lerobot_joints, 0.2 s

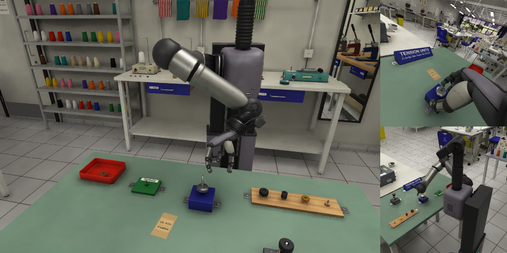R joints 112 27 55 118 65 96 5, 485 -107 123, 51 3 -86, 11 -99 3, 27, tips 13 12 105, 13 66 105, 5 37 62, -8 34 55. Torso joints 816. Base. Camera 1029 -161 501, -91 -5 -42, -5 100 0
{"j1.pos": 112.2, "j2.pos": 26.7, "j3.pos": 54.6, "j4.pos": 118.3, "j5.pos": 64.8, "j6.pos": 96.2, "j7.pos": 4.6, "grip.pos": 33, "thumb_x.pos": 12.6, "thumb_y.pos": 12.0, "thumb_z.pos": 104.7, "index_x.pos": 12.6, "index_y.pos": 65.8, "index_z.pos": 105.4, "middle_x.pos": 5.4, "middle_y.pos": 36.6, "middle_z.pos": 62.2, "ring_x.pos": -8.2, "ring_y.pos": 33.7, "ring_z.pos": 54.9, "t1.pos": 816.2, "forward.pos": 0.0, "left.pos": 0.0, "turn_left.pos": 0.0}

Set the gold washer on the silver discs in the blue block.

{"j1.pos": 109.7, "j2.pos": 16.2, "j3.pos": 58.5, "j4.pos": 113.4, "j5.pos": 66.6, "j6.pos": 95.4, "j7.pos": 2.2, "grip.pos": 33, "thumb_x.pos": 12.8, "thumb_y.pos": 12.1, "thumb_z.pos": 104.7, "index_x.pos": 12.4, "index_y.pos": 66.6, "index_z.pos": 105.4, "middle_x.pos": 5.6, "middle_y.pos": 36.7, "middle_z.pos": 62.6, "ring_x.pos": -8.2, "ring_y.pos": 33.7, "ring_z.pos": 54.9, "t1.pos": 816.2, "forward.pos": 0.0, "left.pos": -0.1, "turn_left.pos": 0.0}
